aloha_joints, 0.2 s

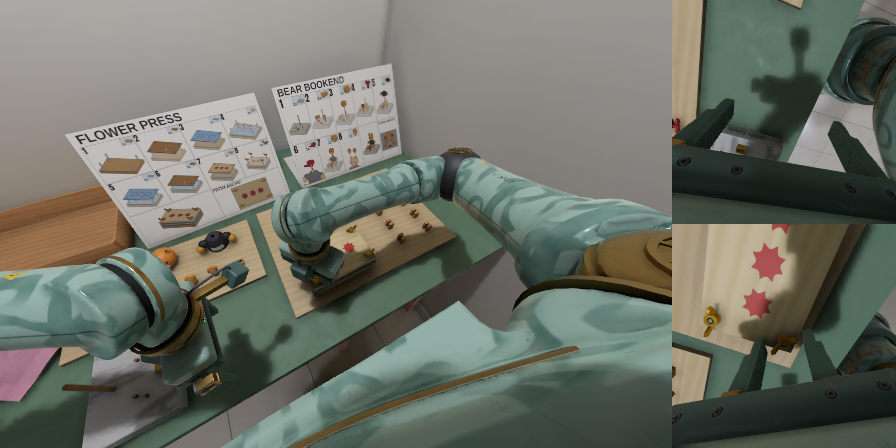R joints 72 31 -84 125 108 -120 8, 342 -91 895, 0 -1 -100, -82 -57 0, 42. L joints 100 32 -104 139 111 -96 53, 287 101 945, 0 -1 -100, -100 -10 0, 110. Torso joints 322. Base. Camera 139 -35 1351, 54 -28 -79, -46 -89 0
[1.744, 0.552, -1.811, 2.434, 1.929, -1.671, 0.924, 1.00, 1.255, 0.542, -1.463, 2.189, 1.890, -2.087, 0.139, 0.38, 0.322, 0.000, 0.000, 0.000]

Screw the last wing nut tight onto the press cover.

[1.740, 0.551, -1.812, 2.432, 1.925, -1.670, 0.923, 1.00, 1.193, 0.537, -1.405, 2.187, 1.898, -2.157, -0.326, 0.38, 0.323, 0.000, 0.000, 0.000]
